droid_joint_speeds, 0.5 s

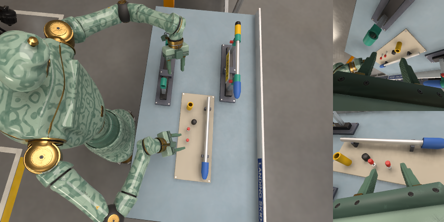R joints 74 48 -94 115 38 -68 -84, 544 -170 958, 74 16 -65, 21 -98 0, 57. L joints 75 40 -56 88 129 -104 6, 534 159 1086, 3 -54 -84, 94 31 -16, 57. Torso joints 369. Base. Camera 470 -287 1933, 1 27 -96, 100 -4 0

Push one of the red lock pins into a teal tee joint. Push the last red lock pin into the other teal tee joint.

[0.00, 0.00, 0.00, 0.00, 0.00, 0.00, 0.00, 0.48, 0.15, -0.33, -0.32, -0.33, -0.01, 0.35, 1.33, 0.48, 0.000, 0.000, 0.000, 0.000]
